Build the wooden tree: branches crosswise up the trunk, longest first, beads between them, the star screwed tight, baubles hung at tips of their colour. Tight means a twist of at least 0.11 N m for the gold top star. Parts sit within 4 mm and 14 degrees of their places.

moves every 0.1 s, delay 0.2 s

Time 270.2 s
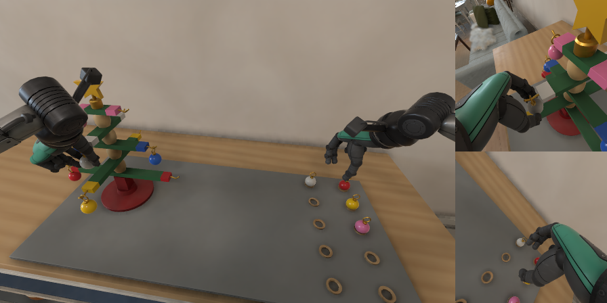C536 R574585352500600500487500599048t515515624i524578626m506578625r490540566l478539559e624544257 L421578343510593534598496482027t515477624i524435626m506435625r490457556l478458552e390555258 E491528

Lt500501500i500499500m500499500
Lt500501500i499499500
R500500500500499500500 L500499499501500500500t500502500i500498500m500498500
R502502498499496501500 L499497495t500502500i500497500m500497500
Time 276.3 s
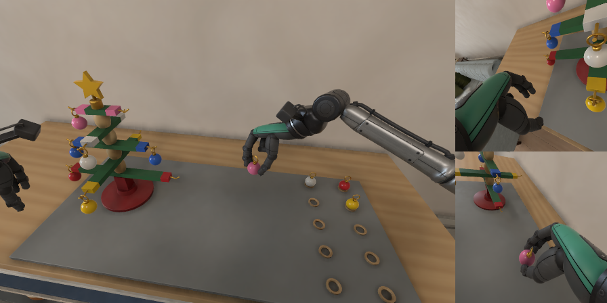C536 R518584353475595483445501583027t514524625i525565626m506566625r490543557l478541552e602558284 L394586324499600499560500420048t515485624i524422625m506422625r490460566l479461560e375545226 E491528

R440478512501519500500
R440477512500519500500
R440477512500519500500t502509498r500500499
R440478511501518500500
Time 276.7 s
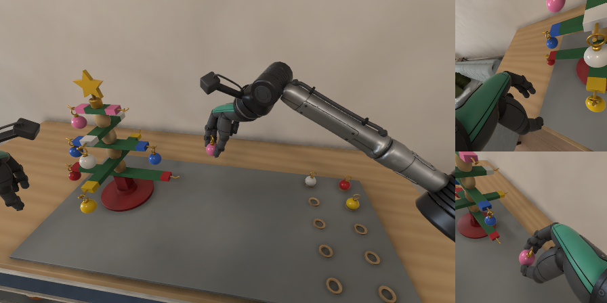C536 R492574358472595491470500595027t514524625i525565626m506566625r490543557l478541552e582555297 L394585324499600499560500420048t515485624i524422625m506422625r490460566l479461560e375545226 E491528

R440479511501518500500e431474509
R443481510501517500500e431472502
R448485509501515499500e436473494
R463492506500510499500e454478491
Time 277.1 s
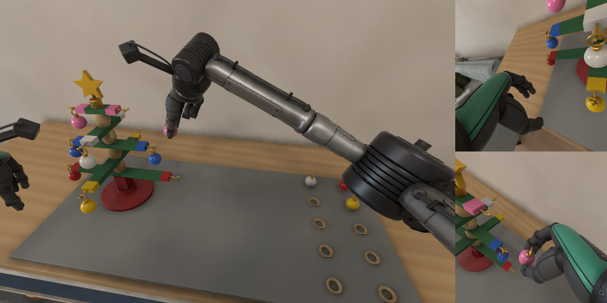C536 R466564364469595498496501600027t515524625i525565626m506566625r490542557l478541552e555547304 L394586324499600499560500420048t515485624i524422625m506422625r490460566l479461560e375545226 E491528

R478497503500505500500e474484493
R491499502501502500500e491491496
hold
hold
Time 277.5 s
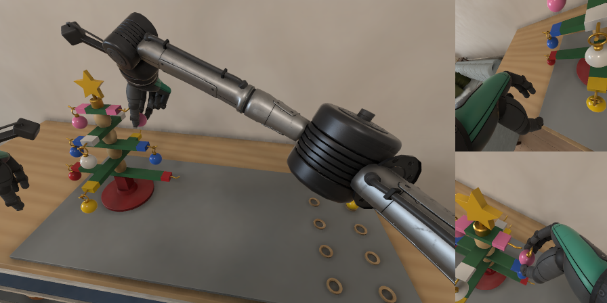C536 R450560367470595503511501599027t515524625i525565626m506566625r490542556l478541552e535537302 L394586324499600499560500420048t515485624i524422625m506422625r490460566l479461560e375545226 E491528

hold
R498502500500499500500
R496503501500498500500e496497500
R492504501500498500500e494495498
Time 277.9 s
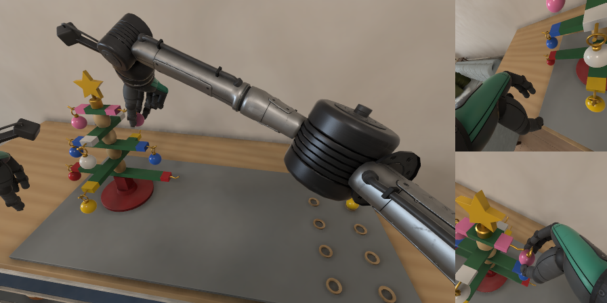C536 R449560367470595504512500599027t515524625i525565626m506566625r490542556l478541552e534536301 L394586324499600499560499420048t515485624i524422625m506422625r490460566l479461560e375545226 E491528

R490504502e491495496
R489505501e489495496
R490506500e490496496
R494506500e494498498
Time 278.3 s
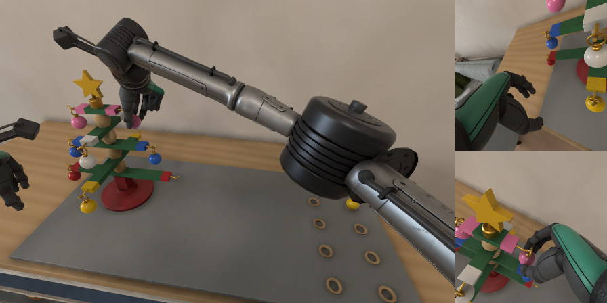C536 R446562368470595503510500600027t515524625i525565626m506566625r490542556l478541552e531535300 L394586324499600499560500420048t515485624i524422625m506422625r490460566l479461560e375545226 E491528

R497505501e498498499
hold
hold
hold
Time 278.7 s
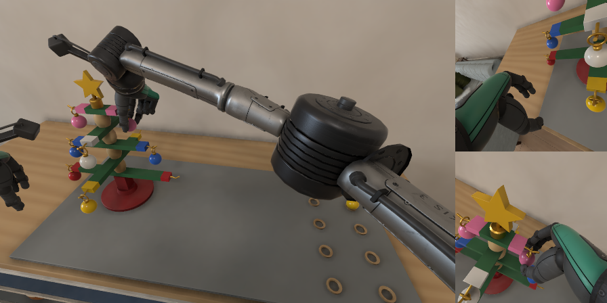C536 R443564368470595503510500600027t515524625i525565626m506566625r490542556l478541552e528533299 L394586324499600499560499420048t515485624i524422625m506422625r490460566l479461560e375545226 E491528

hold
Rt501507499i499495499m500498499
Rt500502500i500498500m500499500
Rt500499500i500501500m500501500
R501500499t500499500e502496500
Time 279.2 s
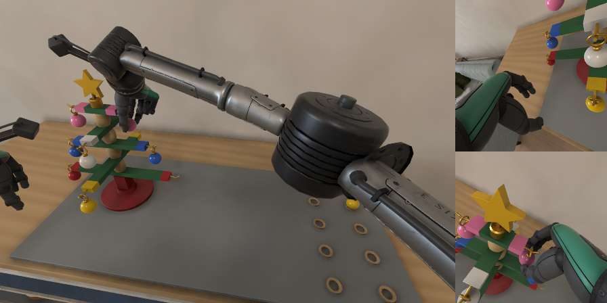C536 R443564368470595503510500600027t515524625i525565626m506566625r490542556l478541552e528533299 L394585324499600499560500420048t515485624i524422625m506422625r490460566l479461560e375545226 E491528

R505498499t500498500i500502500m500502500
R510494499t500498500i500503500m500503500
R519491498t500495500i500507500m500506500r500499501l500500501
R528490498500502500500t500492500i499512500m500510500r500499504l501499504
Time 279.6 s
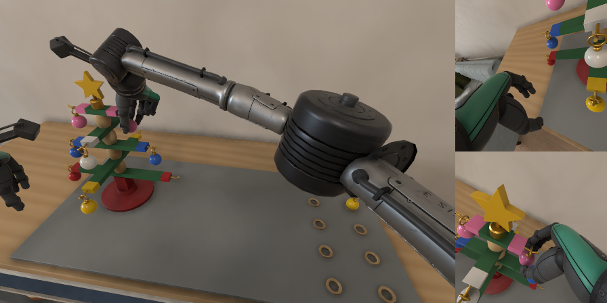C536 R444565368470595503510500600030t515522625i525566626m506567625r490542556l478541552e530532300 L394586324499600499560500420048t515485624i524422625m506422625r490460566l479461560e375545226 E491528

R539496499500507500500t500495499i499509499l500499503
R548505500499511500500t500498500r500499507l501498503
R555513502499515500500r500499505l501498503e545506506
R559517503500518500500r500499504e544506503
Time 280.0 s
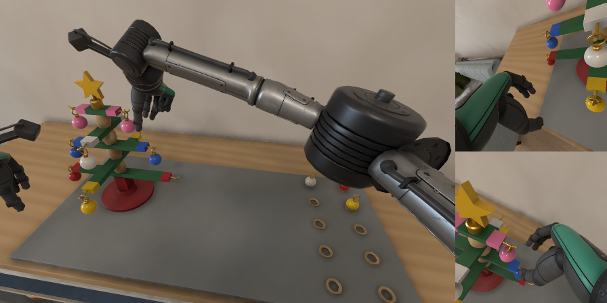C536 R455562368470595505515499599047t515515625i524577626m507577625r490541560l478540555e542533303 L394586324499600499560499420048t515485624i524422625m506422625r490460566l479461560e375545226 E491528

R560519502499519499500r500500502l500500502e541508500
R560519502499519499500e540508497
R560521502499519500500l500500501e538509495
R560520503500518500500l500501501e537509493
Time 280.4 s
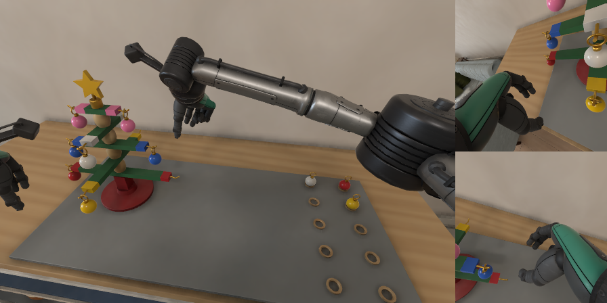C536 R480568369472595512538499592049t515515625i524578625m507578625r490540565l479538558e561536305 L394585324499600499560500420048t515485624i524422625m506422625r490460566l479461560e375545226 E491528

R560519503500518500500e535508491
R560520503499519499500e532509490
R560519503499519499500e529508489
R560520502499519500500e528508488
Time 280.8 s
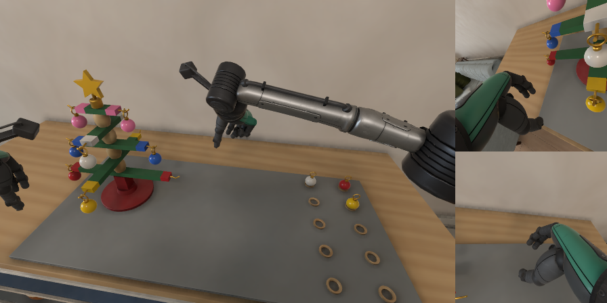C536 R505577370476595520562500579049t515515625i524578625m507578625r490540566l478539559e577539302 L394586324499600499560499420048t515485624i524422625m506422625r490460566l479461560e375545226 E491528

R560519503500519500500e527506487
R559519503500518499500e524506487
R559519503499518499500e522506486
R559519503499519500500e520506486
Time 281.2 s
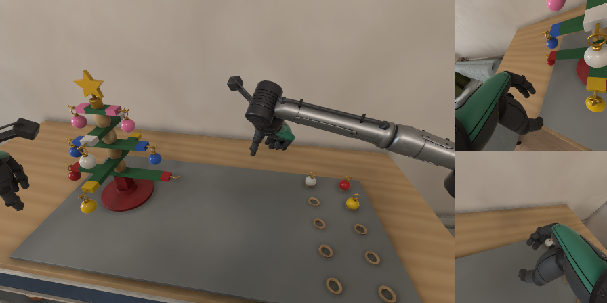C536 R532585371482595525581500558049t515515625i524578625m507578625r490540566l478539559e590543296 L394586324499600499560499420048t515485624i524422625m506422625r490460566l479461560e375545226 E491528

R559519503500519500500e518505487
R559520503500518500500e516505488
R559519503500518500500e514504489
R559519503500518499500
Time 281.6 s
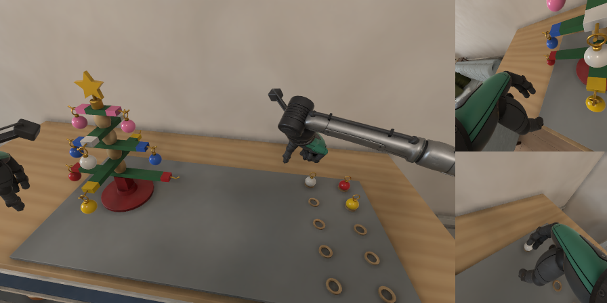C536 R557594372489595528594500534049t515515625i524578625m507578625r490540566l478539559e599545290 L394586324499600499560500420048t515485624i524422625m506422625r490460566l479461560e375545226 E491528

R558519503500519499500
R557519503500518500500
R552520503500516500500
R544520502500514500500e500503499
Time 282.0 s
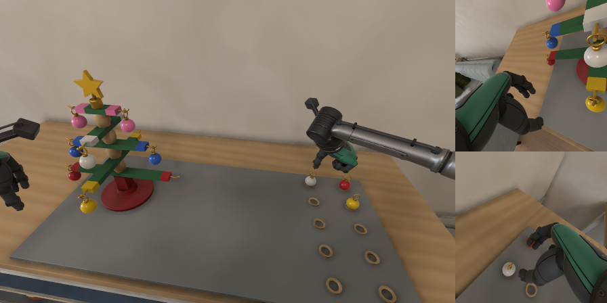C536 R583602373498595530600500507049t515515625i524578625m507578625r490540566l478539559e604547286 L394586324499600499560500420048t515485624i524422625m506422625r490460566l479461560e375545226 E491528

R528516501500509500500
R514511501500504499500
R504507500500502499500
hold
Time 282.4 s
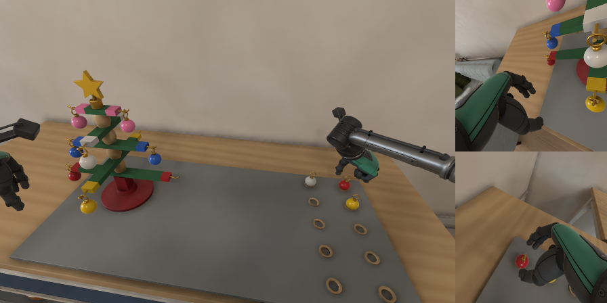C536 R602610374503595530599501487049t515515625i524578625m507578625r490540566l478539559e604549285 L394586324499600499560500420048t515485624i524422625m506422625r490460566l479461560e374545226 E491528

R500499500
hold
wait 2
R499504500500499500500
R499510501t500504500i500497500m500497500
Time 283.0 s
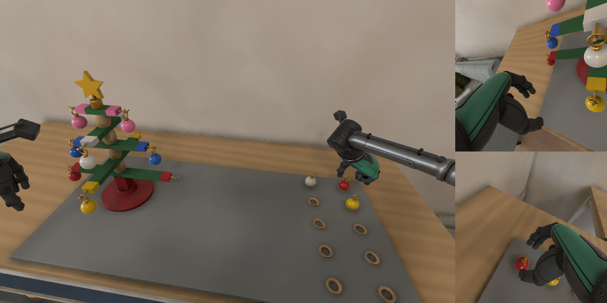C536 R603612374505595530599500486049t515515625i524578625m507578625r490540566l478539559e604550285 L394586324499600499560500420048t515485624i524422625m506422625r490460566l479461560e375545226 E491528

R499518501t500506500i500495500m500495500
R499522501m500495500
R499520501499499500500t500505499i500496500m500495500
R500514500t500505499i500496500m500495500
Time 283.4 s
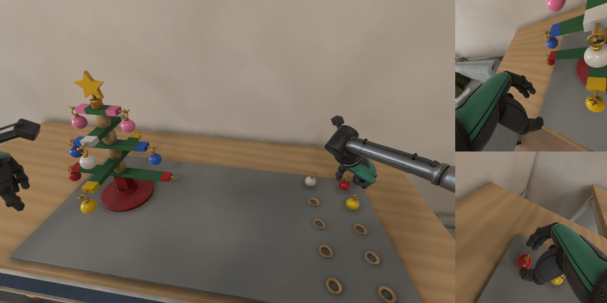C536 R603618375504595530599500486041t515519625i524575625m506575625r490540566l478539559e603552286 L394586324499600499560500420048t515485624i524422625m506422625r490460566l479461560e375545226 E491528

R500507499t500505500i500496500m500495500
Ri500496500m500495500
Rt500500501i500496500m500495500
R500500500t500498500i500496500m500499500
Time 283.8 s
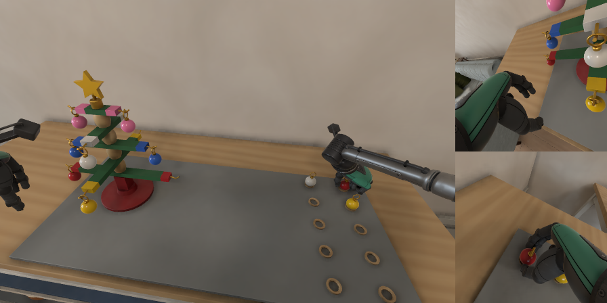C536 R603623375504596529599499487030t515524624i524570625m506568625r490540566l478539559e601554287 L394586324499600499560500420048t515485624i524422625m506422625r490460566l479461560e375545226 E491528

Rt500504499i499500500m500499499
Rt501510498i499500500m500498499r500500498l501500499
Rt501511498i500498500m500496499r500500497l501500497
Ri500496499r500500497
